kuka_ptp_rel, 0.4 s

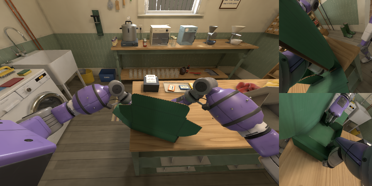R joints 75 26 -56 86 73 -87 -44, 490 -66 933, 1 -26 -97, -4 97 -26, 24, tips 13 36 124, 21 106 123, 6 43 74, -13 65 121. L joints 51 49 -40 109 84 -74 -48, 401 140 915, 0 0 -100, -4 100 0, 0, tips 13 -37 124, 17 -48 124, 6 -45 63, -10 -43 56. Torso joints 481. Base. Head 20 42. Camera 137 28 1378, 69 26 -67, 35 -94 0

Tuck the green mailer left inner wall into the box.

R: GRIP(5.7)
R: SET_index({index_x 0.5, index_y -3.2, index_z 0.8})
R: SET_ring({ring_x 4.1, ring_y 11.8, ring_z 1.1})
L: GRIP(0.5)
